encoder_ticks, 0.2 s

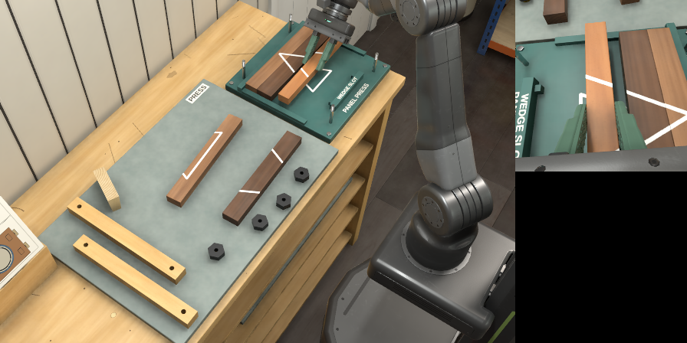R joints 28 38 66 37 98 -121, 521 -157 66, -1 68 -73, 100 0 -1, 29. Torso joints 306. Base. Camera -26 854 1175, 34 -48 -81, -82 -58 0
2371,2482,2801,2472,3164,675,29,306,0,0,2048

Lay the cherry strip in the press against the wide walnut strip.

2366,2487,2810,2458,3144,671,18,306,0,0,2048
